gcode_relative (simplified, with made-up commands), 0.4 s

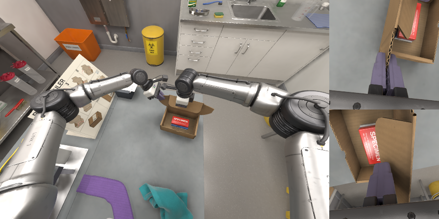R 550 -6 186, 0 0 -100, 100 -3 0, 0. L 588 109 164, -1 -64 -77, -100 2 0, 2. Base. Camera 225 14 693, 48 10 -87, 21 -98 0

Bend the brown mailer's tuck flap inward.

T1 G91 G1 X-22.1 Y-15.8 Z31.4
T2 G91 G1 X0.3 Y0.3 Z-0.1 A0.0 B0.0 C0.0 S0.0
